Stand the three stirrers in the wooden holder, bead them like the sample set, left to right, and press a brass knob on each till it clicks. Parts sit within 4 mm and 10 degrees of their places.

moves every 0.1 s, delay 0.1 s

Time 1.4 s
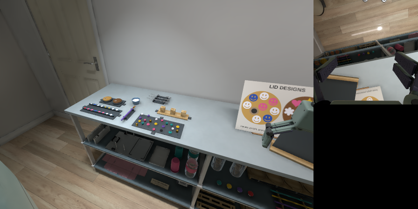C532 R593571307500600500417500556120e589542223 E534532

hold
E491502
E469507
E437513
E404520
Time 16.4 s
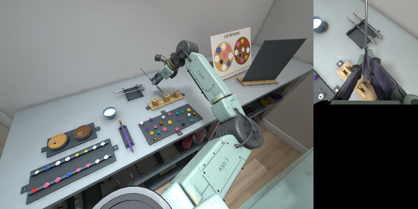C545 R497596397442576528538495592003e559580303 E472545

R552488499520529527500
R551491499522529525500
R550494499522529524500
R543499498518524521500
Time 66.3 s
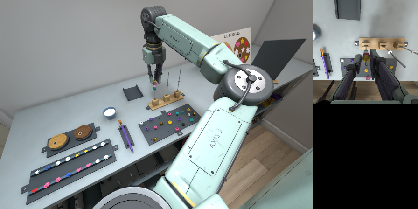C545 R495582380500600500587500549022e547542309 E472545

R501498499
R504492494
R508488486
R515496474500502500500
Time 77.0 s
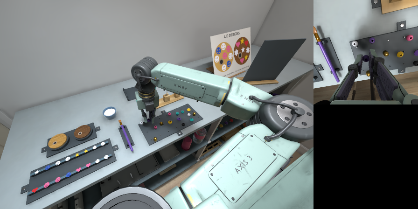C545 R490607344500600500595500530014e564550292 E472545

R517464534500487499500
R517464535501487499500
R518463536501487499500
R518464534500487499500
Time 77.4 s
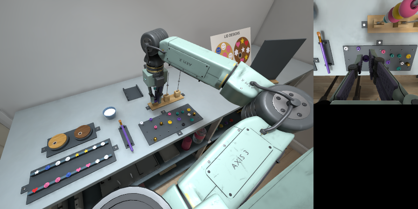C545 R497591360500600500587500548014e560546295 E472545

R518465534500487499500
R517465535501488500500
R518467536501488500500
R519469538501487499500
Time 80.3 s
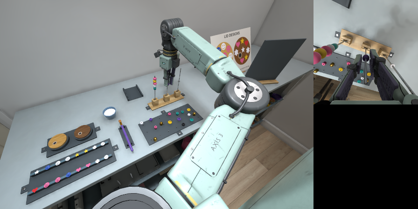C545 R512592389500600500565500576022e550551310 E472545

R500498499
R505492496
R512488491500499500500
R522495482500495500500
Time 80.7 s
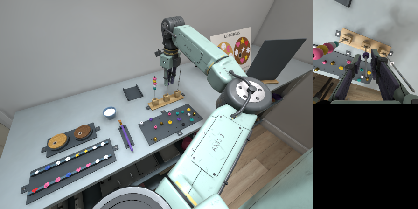C545 R514590388500600500565500576024e550550309 E472545

R531506476500490500500e525496471
R534518476500483500500e526501469
R533525478499477500500
R530528481499475500500
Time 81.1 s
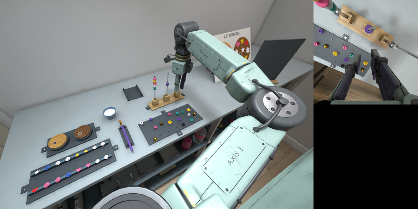C545 R526594379500600501549499587024e560549298 E472545

R530530482500475500500
R527531483500476500500
R524532485500479500500
R516529491500488500500
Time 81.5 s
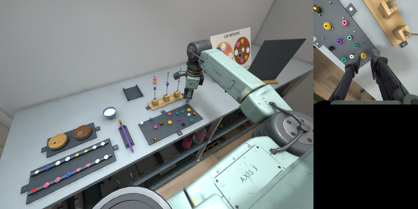C545 R539607371500600501515499599024e569558288 E472545

R508524495
R502513499
hold
R500500500
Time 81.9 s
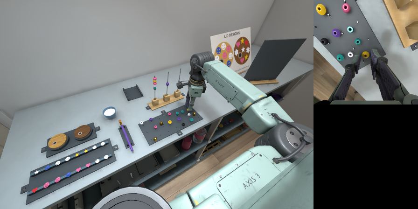C545 R542615369500600501508500600024e571563284 E472545

hold
R500501500
R500505500
R499510499
R499513499
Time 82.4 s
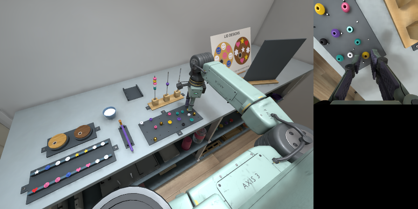C545 R542616369500600500508500600024e571563284 E472545

R500512500
R500507500
R500502500
hold
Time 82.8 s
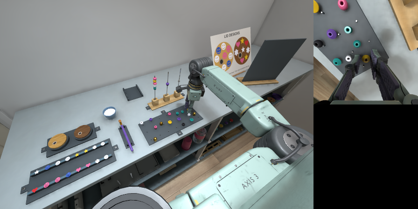C545 R541621369500600500508500600024e572566284 E472545

hold
R500500500500499500489
hold
hold
hold
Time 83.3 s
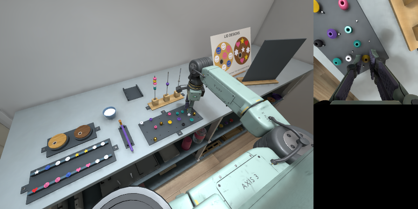C545 R542621369500600500507500600018e572566284 E472545

hold
R500500500500500500494
R500493500
R499481501
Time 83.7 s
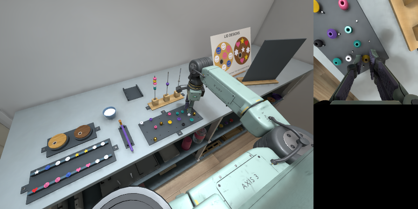C545 R541620369500600500507500600017e572566284 E472545

R495469504
R488460509499499500500
R482454512499498499500
R480454513500497499500
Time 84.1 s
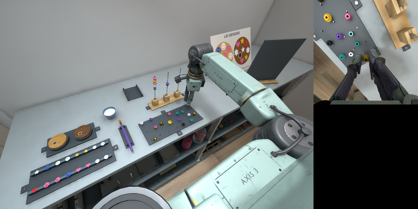C545 R538606372500600500506500600017e569559287 E472545

R479452514500497500500
R479452514500497501500
R479455514500498500500
R478455515500498500500
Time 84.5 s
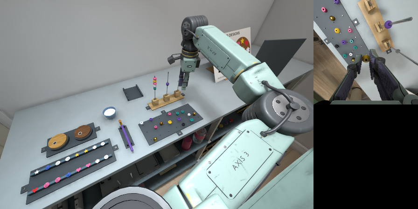C545 R529585378500600500502500600017e562549295 E472545

R475458517500497500500
R471463520500497500500
R471473520500498499500
R475485517501498499500
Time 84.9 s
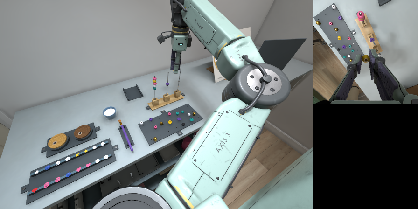C545 R518568385499600499498501600017e549539305 E472545

R484495511
R494499505
hold
R500500500
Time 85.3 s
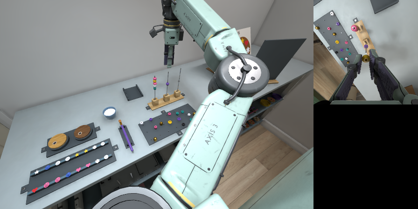C545 R512565389500600500497500600017e542537310 E472545

hold
R500505500
R500513500
R500517501
R500516501
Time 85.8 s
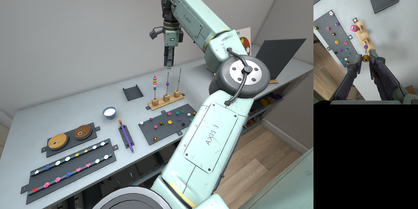C545 R512568389500600500497500600017e543538310 E472545

R500515500
R500515500
R500520500
R500528500
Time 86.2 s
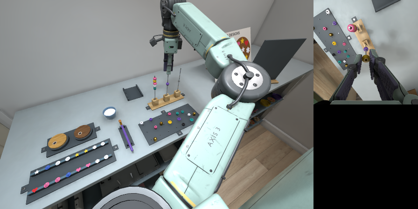C545 R512574389500600500497500600017e545541310 E472545

R500530500
R500527500
R500518500
R500507500
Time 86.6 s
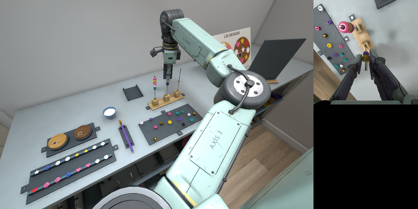C545 R512586389500600500497500600017e548547310 E472545

hold
hold
R500500500500500500510
R500500500500500500508
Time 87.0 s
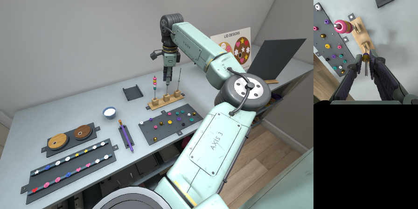C545 R512588389500600500497500600017e549548309 E472545

hold
hold
R503494500
R508484500
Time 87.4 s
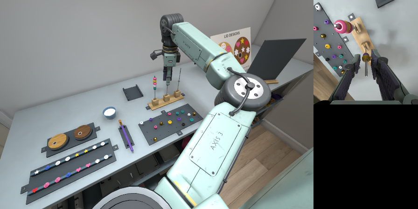C545 R512588389500600500497500600025e549548309 E472545

R518482497500499500500
R530490491
R533507482500498500500
R525525473500496500500
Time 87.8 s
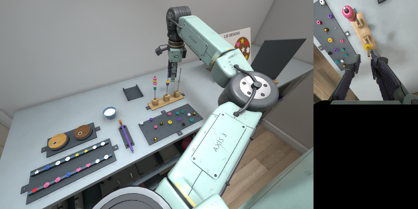C545 R520583388500600500496500600025e551546306 E472545

R517536469500496500500
R514540468499496500500
R513541469499496500500
R513543471499496500500
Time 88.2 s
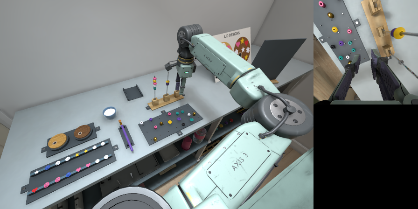C545 R528596375500600501490499600025e564553294 E472545

R509538478500497501500
R505530488
R502520495
R501509499499500500500
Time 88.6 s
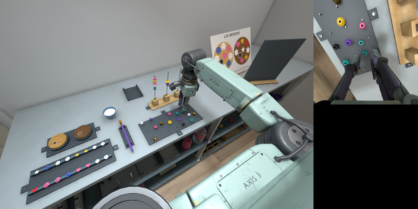C545 R532613366500600501486499599025e571562284 E472545

hold
hold
R499505499500502500496
R499511499500504500500
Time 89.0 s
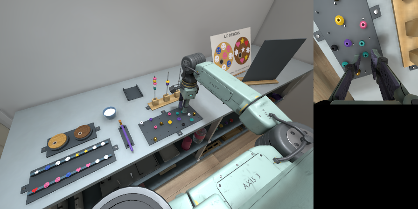C545 R533615365500600500486500599025e571563284 E472545

R499513500
R500511500
R500507500
hold
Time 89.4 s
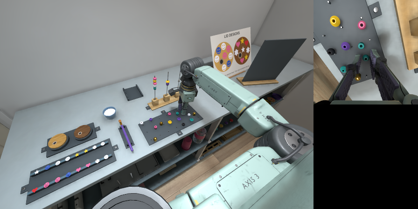C545 R532620365500600500489500599021e572565284 E472545

hold
hold
R500500500500500500489
hold
hold
